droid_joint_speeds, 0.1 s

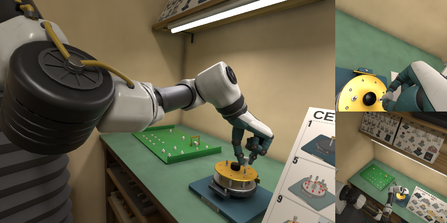R joints -5 48 101 19 -68 53, 419 -519 118, 0 0 -100, 76 -65 0, 1, tips 15 35 124, 16 58 125, 6 45 63, -10 42 56, -22 41 51. Torso joints 426. Base. Camera -58 -657 323, 74 64 -19, 66 -75 4

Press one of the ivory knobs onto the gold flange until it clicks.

[-0.03, 0.00, 0.00, -0.03, 0.07, 0.04, 1.00, 0.000, 0.000, 0.000, 0.000, 0.000, 0.000, 0.000, 0.000, 0.000, 0.000, 0.000, 0.000, 0.000, 0.000, 0.000, 0.000, 0.000, 0.000, 0.00]
